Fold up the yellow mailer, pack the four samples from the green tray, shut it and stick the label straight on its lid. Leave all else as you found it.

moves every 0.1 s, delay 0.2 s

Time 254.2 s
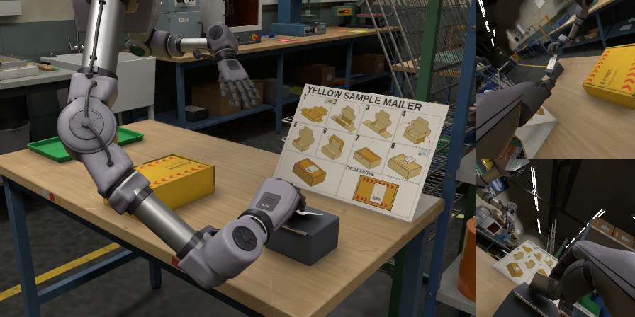C519 R521601475541554573528416546000t515541623i521551625m505553625r489550621l471549609e436558453 L494585610501600497461503592029t555396574i530357597m505347602r480356598l456378586e420544676

R498470498t501511496i499493497
R499482499t502512496i499492497m500496498
Ri499491497m500495498
R500499501
Rt502512495l500499500
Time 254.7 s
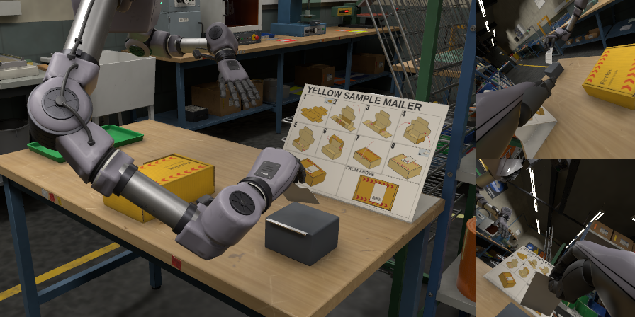C519 R521588474542554573529416546000t515541623i521552625m505553625r489550621l471549610e428549443 L494585610501600497461503592029t555396574i530357597m505347602r480356598l456378586e420544676

R498500503t502513495m500495498 L501500498
R491500520501499500500 L505499491
R484500539 L509497483499500500500
R479500548502499501500 L511496478
R478500550 L512496477499500499500
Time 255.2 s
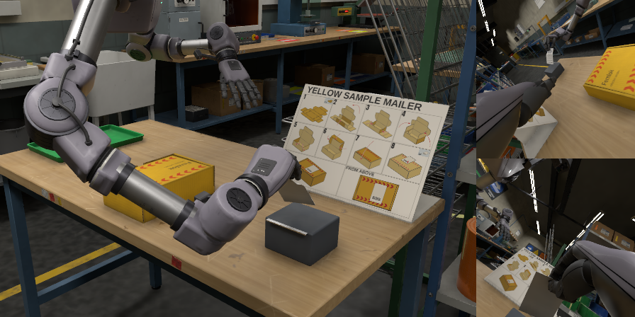C519 R518587480541553574528415545000t515541623i521551625m505552625r489550621l472549610e426549444 L495585608501600497461503592029t555396574i530357597m505347602r480356598l456378586e420547673

R479499549 L512496477499500499500
R479499551502499501500 L512496477499500499500
R479500549 L511496478
R479500549502499501500 L512496478498500500500
R478500550 L512496477
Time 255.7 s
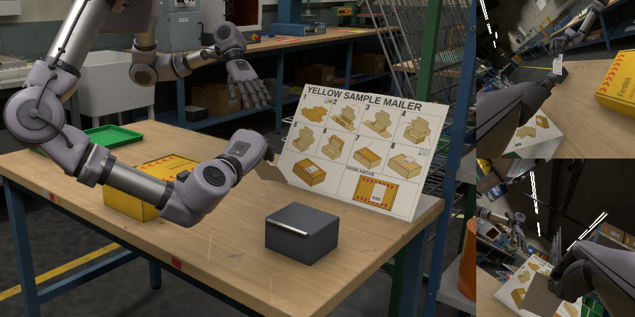C519 R508587507540552576529415543000t515541623i521551625m505552625r489550621l472548610e413554457 L501583595502600495461505592029t555396574i530357597m505347602r480356598l456378586e426564652

R479499549502499500500 L511496478499500499500
R479499550502499501500 L512496477499500499500
R479500550 L512496478
R479500549501498501500 L512497478499500499500
R481500546502498501500 L510497480
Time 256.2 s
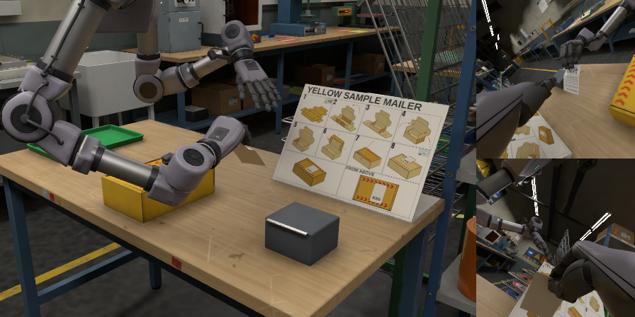C519 R497587534539550577530414541000t515541623i521551625m505552625r489550621l472548609e401559481 L508581583503600493461507592029t555396574i530357597m505347602r480356598l456378586e433572629

R488500529 L506498487499500500500
R495500510 L502499496499500500500
R499500501
L500500500
hold
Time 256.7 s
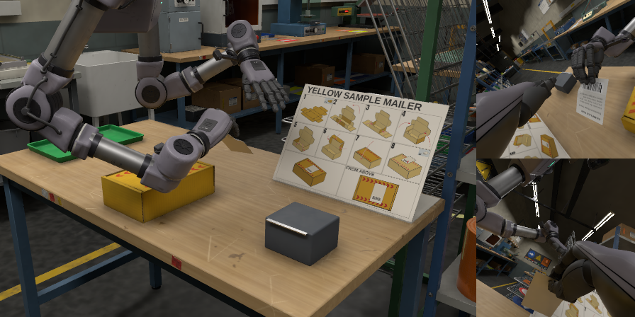C519 R490587549537549579530413540000t515541623i521551625m505552625r489550621l472548609e395558501 L511580576503600492461509592029t555396574i530357597m505347602r480356598l456378586e437574615

Ri499491496m500494497 B499501497
B499503491
B499504484
B498506477
B497508471
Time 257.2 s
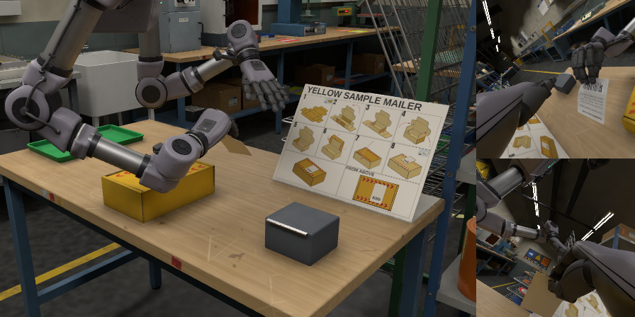C519 R490587549538549578531413540000t515541623i521551625m505552625r489550621l472548609e394558502 L511580575503600492463509592029t555396574i530357597m505347602r480356598l456378586e437574615

B497509465
B496511458
B496512453
B495514446
B495515441
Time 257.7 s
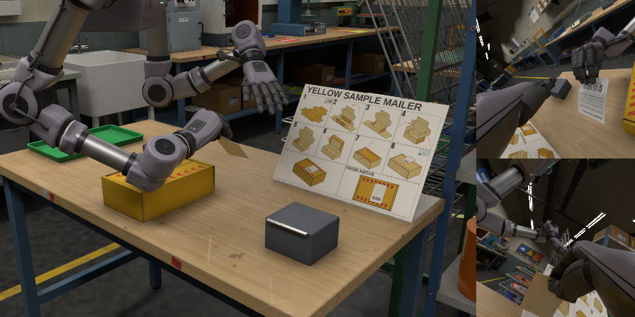C519 R486587546549549572536413535000t515541623i521551625m505552625r489550621l472548610e384558514 L511580569502600492476508597029t555396574i530357597m505347602r480356598l456378586e444574619

B495517437
B495518434
Rt503512496 B494519429
B494520424
B494521421
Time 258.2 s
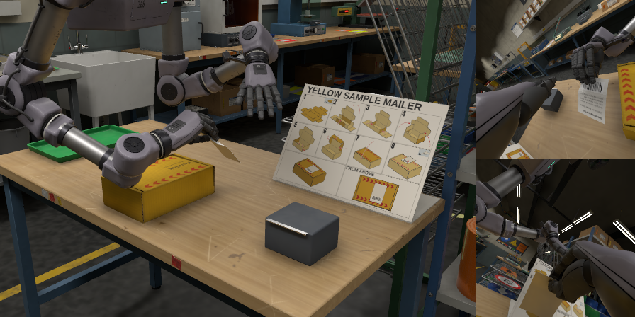C519 R480587543563549560543413526000t515541623i521551625m505552625r489550621l472548610e375558530 L509580560500600492497508600029t555396574i530357597m505347602r480356598l456378586e453574623

B494521421
B493522418
B493522415
B494522415
B494523414
